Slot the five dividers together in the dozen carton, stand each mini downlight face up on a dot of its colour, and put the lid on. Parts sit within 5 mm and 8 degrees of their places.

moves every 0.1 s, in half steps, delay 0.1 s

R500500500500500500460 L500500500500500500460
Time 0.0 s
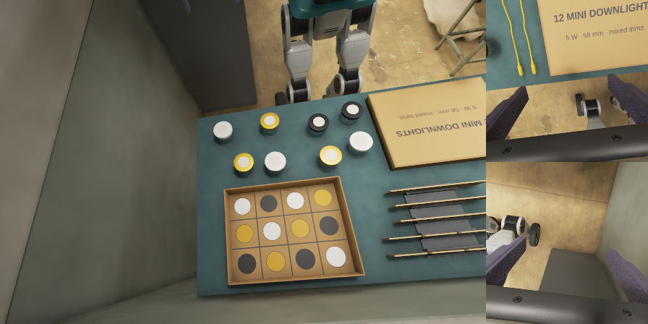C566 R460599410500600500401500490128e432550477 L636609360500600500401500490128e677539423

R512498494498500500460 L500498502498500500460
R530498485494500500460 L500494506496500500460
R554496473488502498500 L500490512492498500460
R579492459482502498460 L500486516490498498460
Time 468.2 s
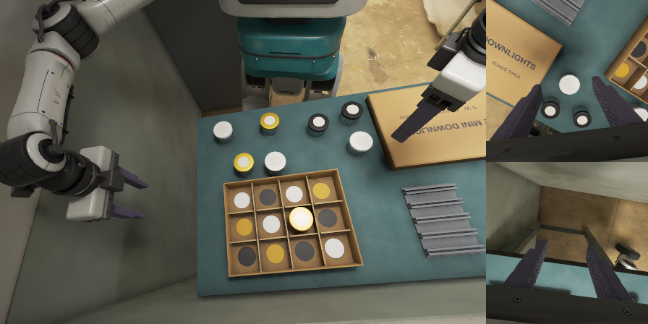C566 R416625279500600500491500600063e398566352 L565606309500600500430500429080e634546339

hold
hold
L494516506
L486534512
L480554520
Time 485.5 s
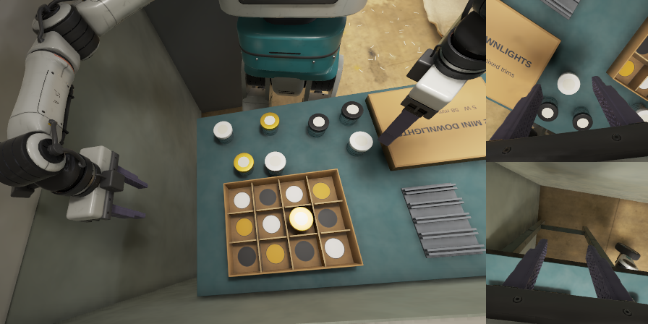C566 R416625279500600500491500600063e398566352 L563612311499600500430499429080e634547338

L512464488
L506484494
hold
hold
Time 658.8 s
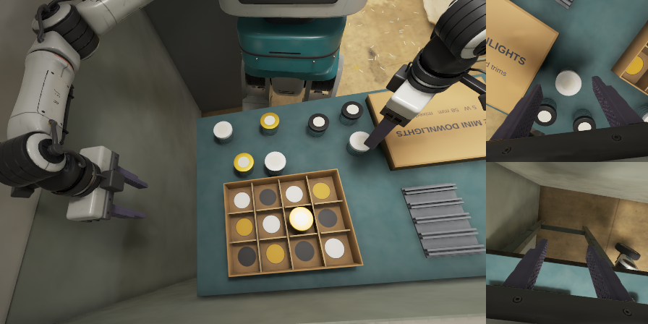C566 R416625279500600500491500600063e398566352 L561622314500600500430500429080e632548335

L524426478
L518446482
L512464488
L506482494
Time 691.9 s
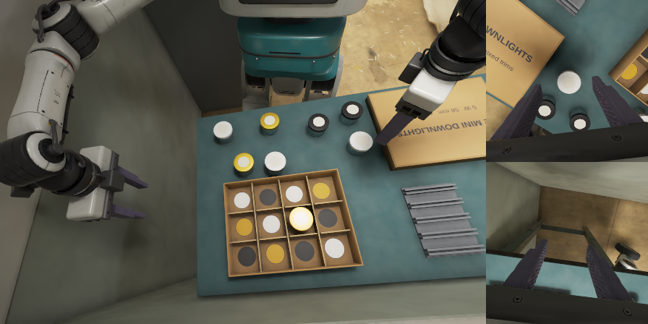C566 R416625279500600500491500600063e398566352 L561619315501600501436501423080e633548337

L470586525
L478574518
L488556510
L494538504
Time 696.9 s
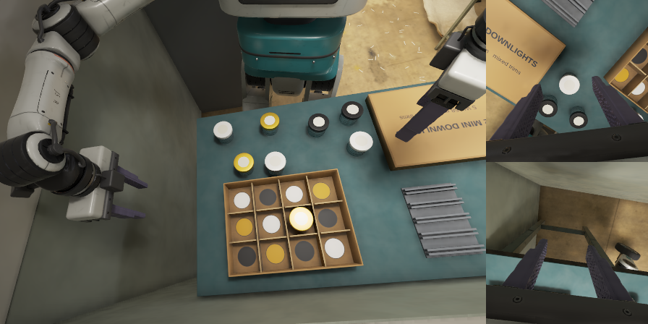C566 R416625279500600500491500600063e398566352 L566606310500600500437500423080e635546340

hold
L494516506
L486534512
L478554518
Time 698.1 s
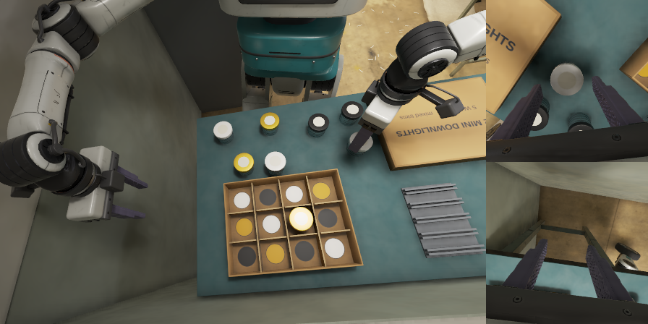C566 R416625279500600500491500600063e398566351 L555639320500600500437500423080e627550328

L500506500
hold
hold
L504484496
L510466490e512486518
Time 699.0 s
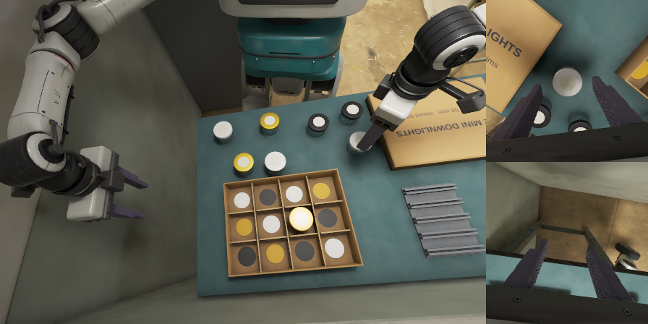C566 R416625279500600500491500600063e398566352 L558630317500600500437500423080e631549333

L530412475e514488528
L526424478
L518444484
L512464490
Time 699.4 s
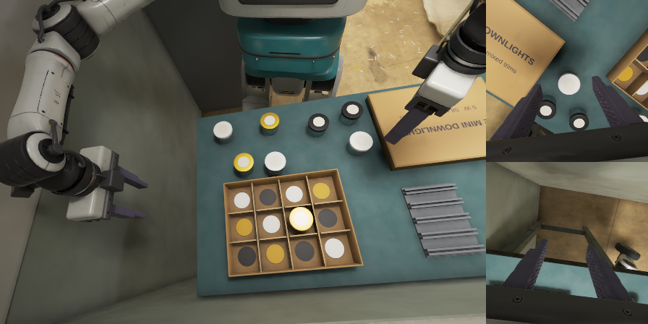C566 R416625279500600500491500600063e398566352 L565611312499600500437500423080e635547340

L506482494
hold
hold
hold
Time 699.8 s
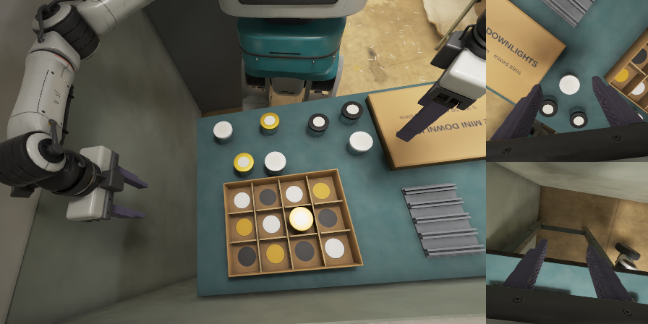C566 R416625279500600500491500600063e398566351 L566606310500600500437500423080e635546340

L494516506
L486534512
L478554518
L470570525e488502480
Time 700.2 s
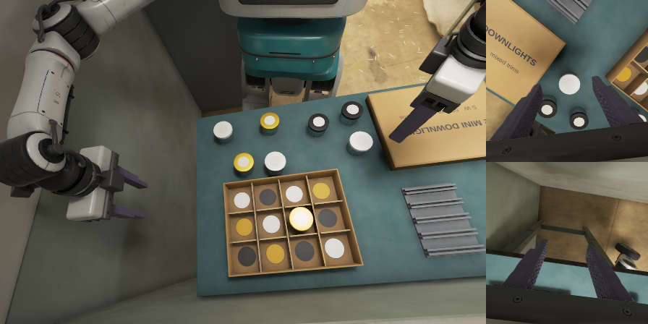C566 R416625279500600500491500600063e398566351 L564611312500600500437500423080e634546339

L466584529e482502472
L466592529e475506464
L470586525
L478574518500502502500
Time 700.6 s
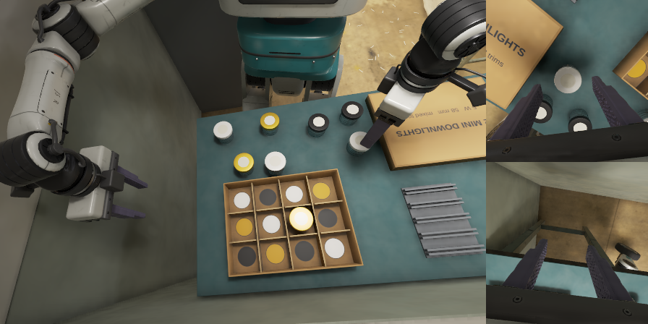C566 R416625279500600500491500600063e398566351 L557630318501600500437501423080e630547333

L488556510
L494538504
L498520502
L500506500
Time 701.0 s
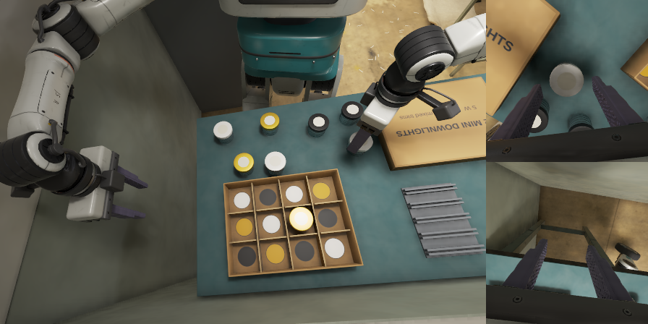C566 R416625279500600500491500600063e398566351 L555641320500600500436500423080e626550327

hold
hold
L504484496
L510466490
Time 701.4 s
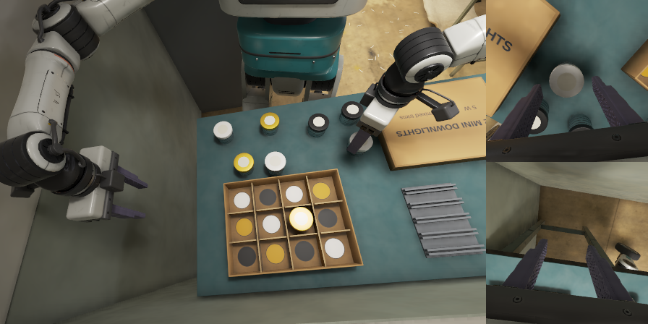C566 R416625279500600500491500600063e398566351 L555641320500600500436500423080e626551327

L518446484
L524430480e525484536
L530414475e523484538
L532406473e521486536
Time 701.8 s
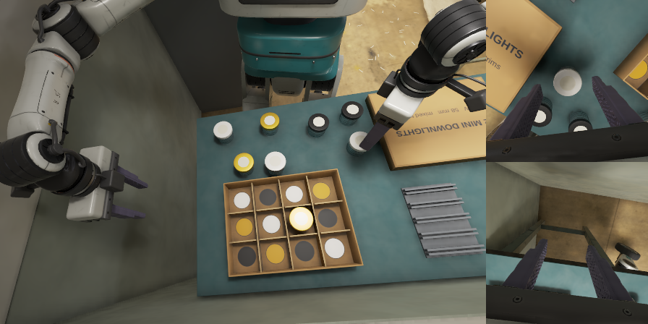C566 R416625279500600500491500600063e398566352 L559627316499600500436500423080e631549333

L530412477500500498500e514488526
L526426480e508488518
L518446484
L512464490
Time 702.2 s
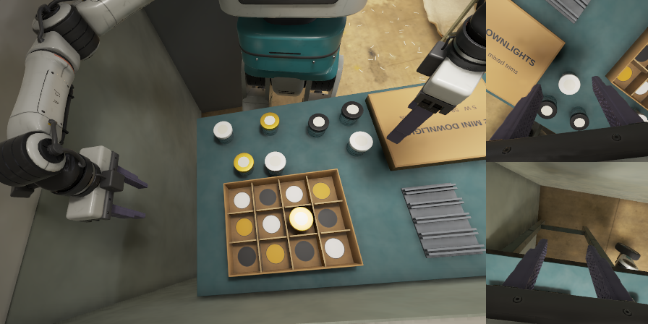C566 R416625279500600500491500600063e398566352 L565609311500600500436500423080e635546340

L506482494
L502494498
hold
hold
L494516504
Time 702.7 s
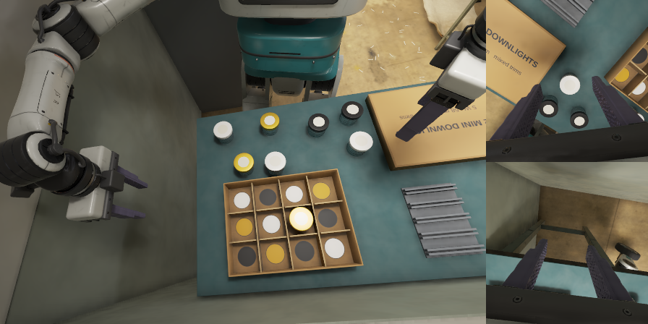C566 R416625279500600500491500600063e398566351 L566606310500600500436500423080e635545340

L486534510
L478554518
L470570525
L466584529e481506470
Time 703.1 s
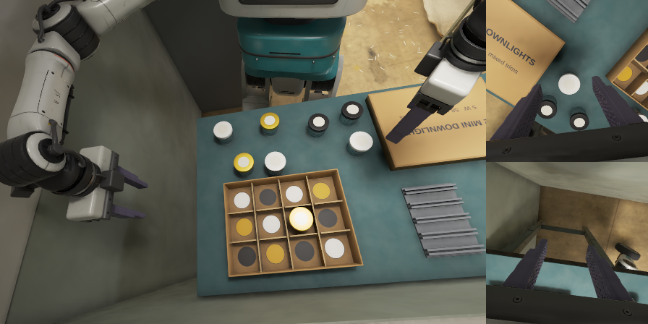C566 R416625279500600500491500600063e398566351 L564613312501600500436500423080e634546338

L466592529e475504464
L470586525e477508464
L478574518e479514468
L488556510
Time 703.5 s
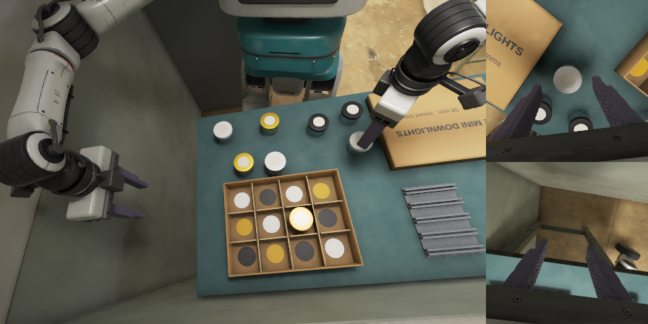C566 R416625279500600500491500600063e398566351 L556632318501600500436501423080e628547331

L494538506
L498520502
hold
hold
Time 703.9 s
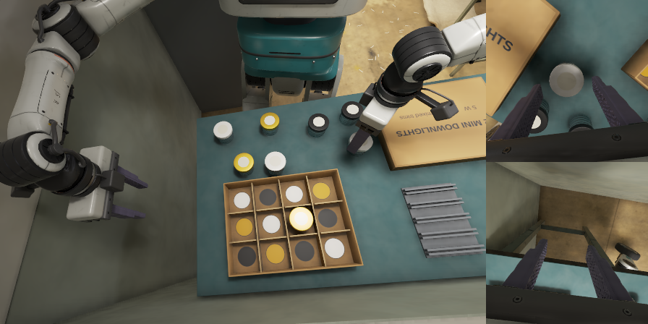C566 R416625279500600500491500600063e398566351 L555641320501600500436500423080e626550327

hold
L506484496
L512466490
L516446484
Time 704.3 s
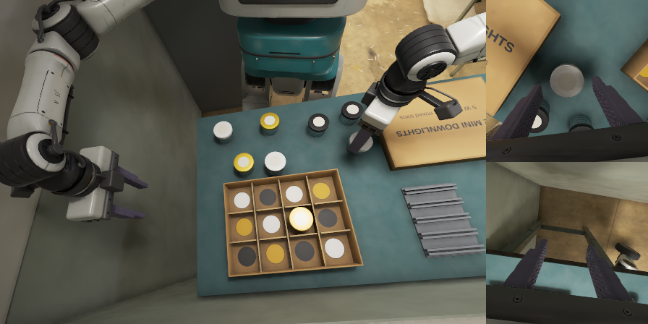C566 R416625279500600500491500600063e398566352 L556639319500600500436500423080e626550328

L522430480
L530414475
L532406473500500500500
L530412477
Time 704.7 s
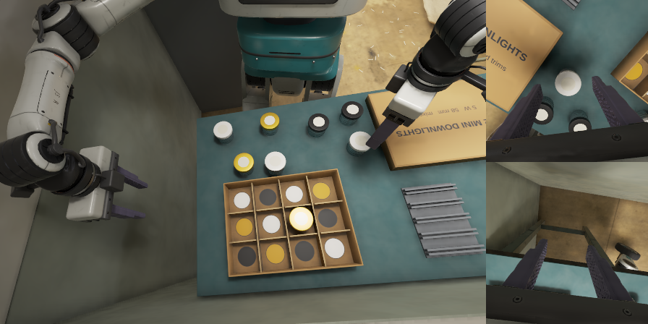C566 R416625279500600500491500600063e398566352 L561622315500600500436500423080e632549335

L526426480
L518444484
L512462490
L506482496
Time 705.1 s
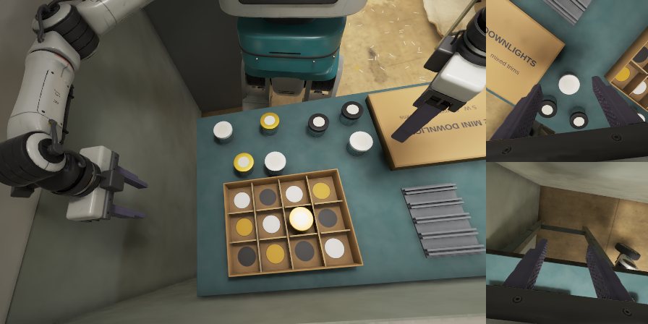C566 R416625279500600500491500600063e398566352 L566607311499600500436500423080e635547340

hold
hold
L494516504
L486534510e496498494
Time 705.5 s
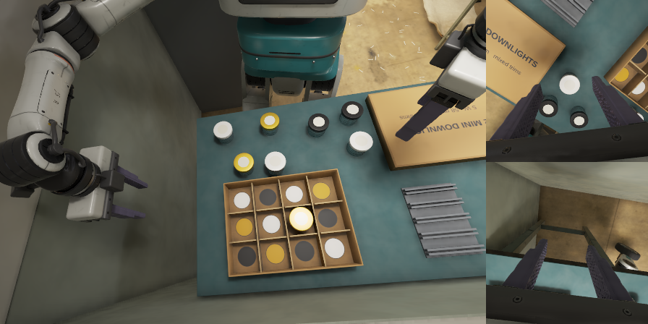C566 R416625279500600500491500600063e398566352 L566606310500600500436500423080e635547340

L478554518e494500490
L470570525e492504482
L466586529e481508470
L466592529e477508464
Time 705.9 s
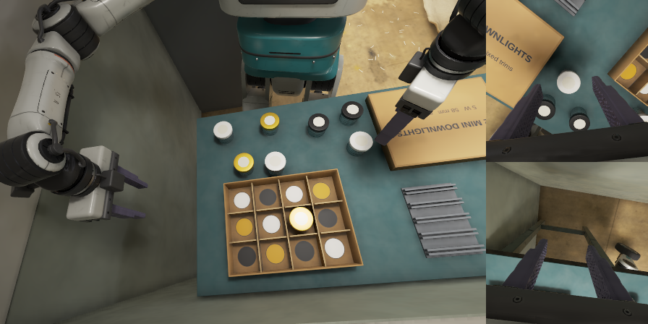C566 R416625279500600500491500600063e398566352 L561619315500600500436500423080e633547337

L472586524
L478574518
L486556510
L494538504
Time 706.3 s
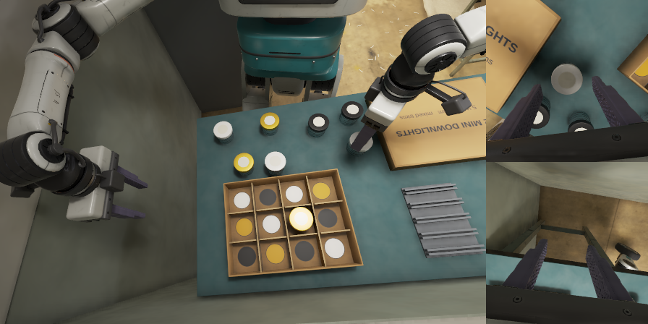C566 R416625279500600500491500600063e398566351 L555637320501600500436500423080e627549329

L498518500
L500506500
hold
hold
L506484496
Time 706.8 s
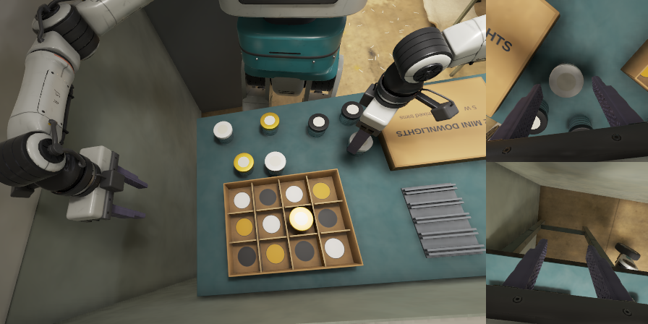C566 R416625279500600500491500600063e398566351 L555641320500600500436500423080e626551327

L512466490
L518446484
L522430482e525486534
L528414476e525482538
